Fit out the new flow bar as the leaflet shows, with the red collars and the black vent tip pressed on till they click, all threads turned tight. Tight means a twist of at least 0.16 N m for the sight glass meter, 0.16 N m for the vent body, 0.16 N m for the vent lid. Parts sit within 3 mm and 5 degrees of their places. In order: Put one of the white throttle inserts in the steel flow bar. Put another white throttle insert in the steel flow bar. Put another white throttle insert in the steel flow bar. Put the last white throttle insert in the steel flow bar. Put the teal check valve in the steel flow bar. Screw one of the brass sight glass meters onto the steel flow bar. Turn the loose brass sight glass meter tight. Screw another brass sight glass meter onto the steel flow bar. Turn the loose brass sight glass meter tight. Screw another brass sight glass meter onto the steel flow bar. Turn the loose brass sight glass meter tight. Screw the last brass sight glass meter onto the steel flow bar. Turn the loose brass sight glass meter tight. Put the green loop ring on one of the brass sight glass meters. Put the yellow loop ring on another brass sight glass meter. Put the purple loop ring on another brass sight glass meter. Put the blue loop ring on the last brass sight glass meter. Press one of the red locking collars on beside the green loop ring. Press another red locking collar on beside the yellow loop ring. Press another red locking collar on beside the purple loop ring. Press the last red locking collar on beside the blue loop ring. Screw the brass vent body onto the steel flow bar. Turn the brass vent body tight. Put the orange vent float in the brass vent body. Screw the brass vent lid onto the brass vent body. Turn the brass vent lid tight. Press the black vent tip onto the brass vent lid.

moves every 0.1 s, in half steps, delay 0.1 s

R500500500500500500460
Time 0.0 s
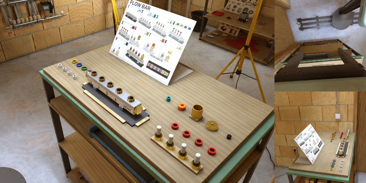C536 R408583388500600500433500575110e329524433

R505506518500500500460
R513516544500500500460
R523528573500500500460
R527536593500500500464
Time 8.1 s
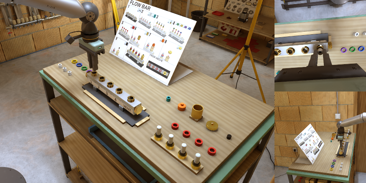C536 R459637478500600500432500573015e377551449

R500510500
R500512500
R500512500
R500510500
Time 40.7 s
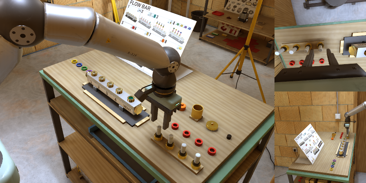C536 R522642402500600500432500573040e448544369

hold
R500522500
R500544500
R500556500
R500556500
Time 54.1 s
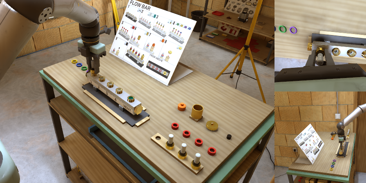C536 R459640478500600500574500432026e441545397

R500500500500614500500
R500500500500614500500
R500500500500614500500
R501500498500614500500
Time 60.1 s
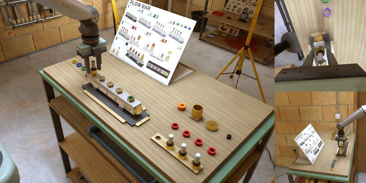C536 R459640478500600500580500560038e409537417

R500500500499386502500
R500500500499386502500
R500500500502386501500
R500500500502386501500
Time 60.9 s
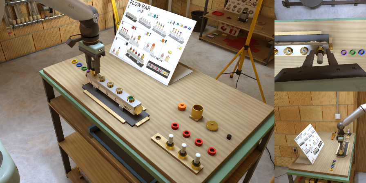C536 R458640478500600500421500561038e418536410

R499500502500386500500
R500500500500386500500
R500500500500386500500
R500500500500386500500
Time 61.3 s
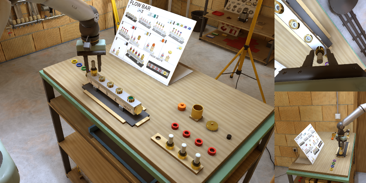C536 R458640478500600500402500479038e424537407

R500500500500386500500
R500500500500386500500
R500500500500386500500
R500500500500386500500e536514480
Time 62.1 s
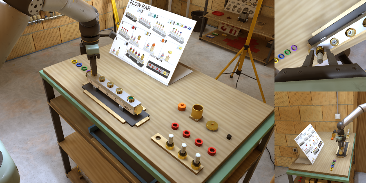C536 R459640478500600500536500407038e437542399

R500502500500418500500
R500500500500442500500
R500500500499462502500
R499500502499482502500
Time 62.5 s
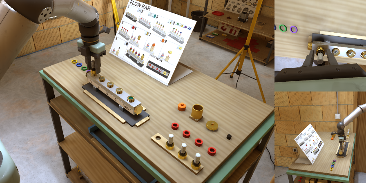C536 R459640478500600500582499442038e442545397

R500500500500496500500
hold
hold
hold
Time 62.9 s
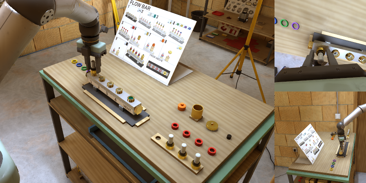C536 R458640478500600499588500452038e442545397

hold
R500502500
R501504498
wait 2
R502500501500500500462
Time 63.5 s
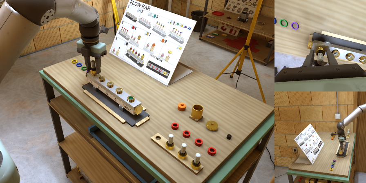C536 R458640478500600499588500452038e442545396

hold
R500500500
hold
hold
R500500500500530500500
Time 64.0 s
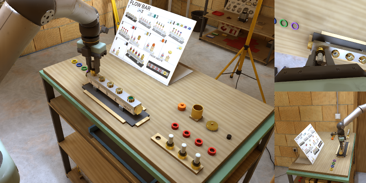C536 R459640478500600500588500452027e443545396

R500500500500576500500
R500500500500604500500
R500500500500612500500
R500500500500614500500
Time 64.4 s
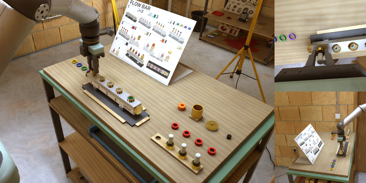C536 R459640478500600500556500417027e438543399

R500500500500614500500
R500500500500614500500
R500500500498614499500
R501500498498614499500
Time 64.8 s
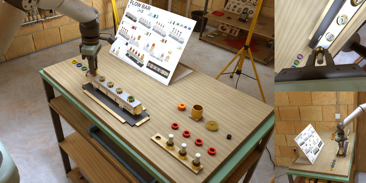C536 R459640478499600500473500404027e431540402

R501498498498614499500
R501498498498614499500
R501498498498614499500
R501498498498614499500
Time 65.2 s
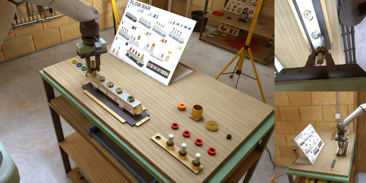C536 R459640478500600500409500458027e425538406

R499498497498614499500
R499498497498614499500
R499498497498614499500
R499498497500614500500
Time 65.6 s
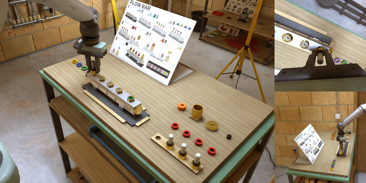C536 R459640478500600500405500532027e420537409

R499498497499614502500
R498498499499614502500
R498498499500614500500
R498498499500614500500
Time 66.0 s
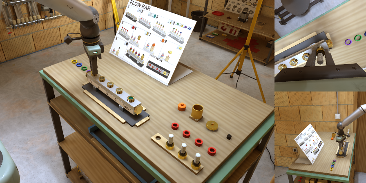C536 R459641478500600500464500593027e414536413

R498498499499614502500
R498498499500614500500
R498498499500612500500
R498498499500614500500
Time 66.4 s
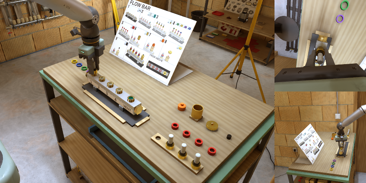C536 R459641478500600500557500582027e409537417

R498496499500614500500
R498496499500614500500
R500496500500614500500
R500496500500606500500e483504513
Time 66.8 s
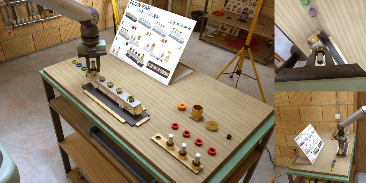C536 R459641478500600500599500511027e404537420

R500496500500592500500
R500498500500572500500
R500498500500554500500
R500498500500532500500
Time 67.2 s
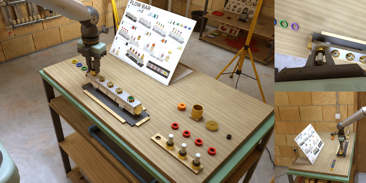C536 R459640478500600500584500446027e401538423

Re489504507
R500498500500504500500
hold
hold
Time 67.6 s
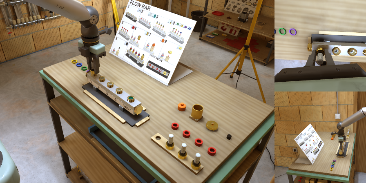C536 R459640478500600500577500436026e399539425

hold
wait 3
R500496500500504500512
hold
hold
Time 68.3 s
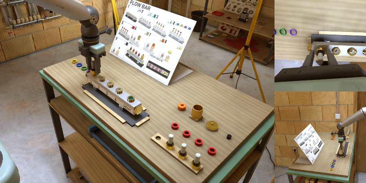C536 R459640478500600500576500435038e399539424

hold
R500494500500496500500
R500464500500480500500
R501430498500460500500
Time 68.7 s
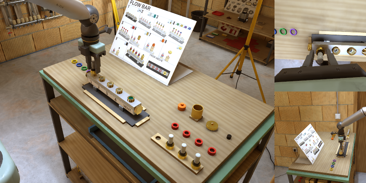C536 R459638478500600500578500437038e399539424

R504406495500440500500
R513402485500424500500
R537420457499418502500
R559446429499418502500
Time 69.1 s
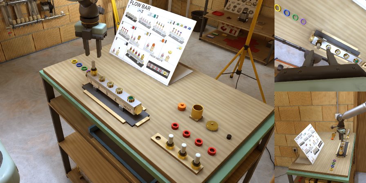C536 R461619475500600500598500481038e399533415

R575474413500416500500
R579494406500416500500
R581508404500416500500
R582516403500416500500
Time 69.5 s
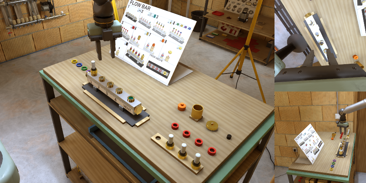C536 R477614456500600500590500543038e406530405

R581520404500416500500
R581524406500416500500
R581530406498416499500
R581532406498416499500
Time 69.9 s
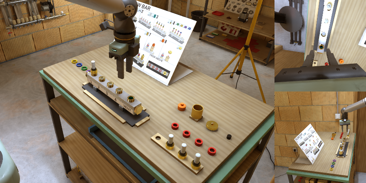C536 R495619435499600500547500588038e416531399

R578534408500416500500
R578538408500416500500
R578542410501416498500
R577546411500418500500
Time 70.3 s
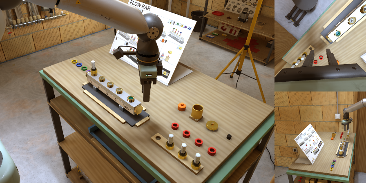C536 R512627414500600500486500599038e429535394

R575550413500426500500
R568552419500440500500
R551548439501456498500
R531540462501472498500
